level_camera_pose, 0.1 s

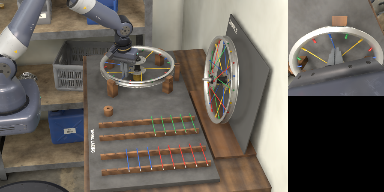R -80 944 1567, 2 100 8, -94 0 34, 1. Base. Camera 1036, 0 56 83, 100 0 0
R480736642502600508406500534001 B500500500

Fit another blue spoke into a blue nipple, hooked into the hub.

R480736642502600506406500534000
